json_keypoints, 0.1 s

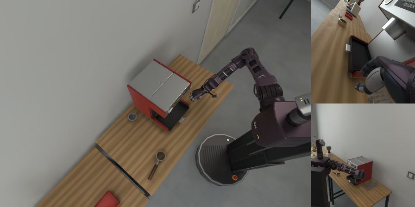R 359 -339 937, 3 0 -100, 97 25 3, 24, tips 12 21 105, 18 58 105, 3 58 105, -10 59 102, -23 61 92. Base. Camera 596 251 2134, 5 -43 -90, -100 0 -6
{"arm": {"points": [355.2, -338.9, 1056.9, 337.0, -344.4, 936.4, 380.0, -333.3, 937.5], "thumb": [12.2, 21.2, 104.7], "index": [17.9, 58.0, 105.3], "middle": [3.4, 58.4, 105.4], "ring": [-10.3, 58.9, 102.1], "little": [-22.7, 60.6, 91.8]}, "base": [0.0, 0.0, 0.000]}

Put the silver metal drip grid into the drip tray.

{"arm": {"points": [360.1, -362.9, 1044.6, 345.1, -365.1, 923.5, 389.7, -361.2, 926.2], "thumb": [12.2, 20.9, 104.8], "index": [17.9, 58.1, 105.3], "middle": [3.4, 58.6, 105.4], "ring": [-10.4, 59.3, 102.2], "little": [-22.6, 60.4, 91.8]}, "base": [-0.2, -0.1, 0.001]}
